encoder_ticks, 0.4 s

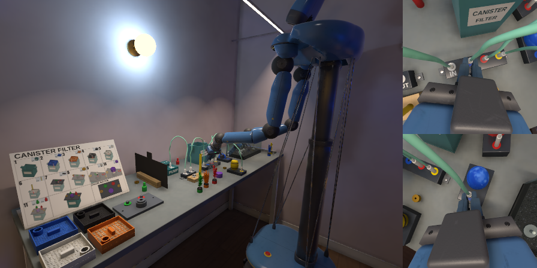R joints -24 0 82 8 -45 -12, 510 -1 874, 52 33 -79, 54 -84 0, 10. L joints 14 -1 83 28 -54 -48, 536 247 877, 57 -24 -79, -38 -92 0, 10. Torso joints 831. Base. Camera -294 1345 1294, 63 -76 -17, -77 -64 3
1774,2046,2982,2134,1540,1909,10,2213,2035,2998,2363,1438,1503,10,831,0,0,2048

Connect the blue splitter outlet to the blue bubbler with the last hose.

1774,2052,2935,2139,1585,1907,0,2214,2043,2956,2377,1468,1480,0,831,0,0,2048
